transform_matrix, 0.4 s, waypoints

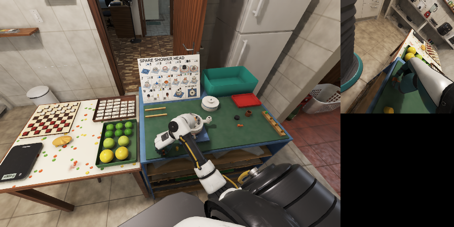R 381 -179 32, 0 1 -100, 28 96 1, 1, tips 15 35 124, 16 57 125, 6 44 72, -10 40 64, -21 39 58. Base. Camera 61 -42 701, 59 -33 -73, -48 -87 0
matrix: -0.961 0.276 -0.002 0.381 0.276 0.961 0.007 -0.179 0.004 0.007 -1.000 0.032; gripper: 0.001; thumb: 0.015 0.035 0.124; index: 0.016 0.057 0.125; middle: 0.006 0.044 0.072; ring: -0.010 0.040 0.064; little: -0.021 0.039 0.058
base: 0.000 0.000 0.000

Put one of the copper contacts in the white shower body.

matrix: -0.959 0.284 0.000 0.388 0.284 0.959 0.007 -0.200 0.002 0.006 -1.000 0.103; gripper: 0.000; thumb: 0.016 0.045 0.121; index: 0.018 0.048 0.122; middle: 0.006 0.044 0.068; ring: -0.010 0.040 0.060; little: -0.020 0.039 0.055
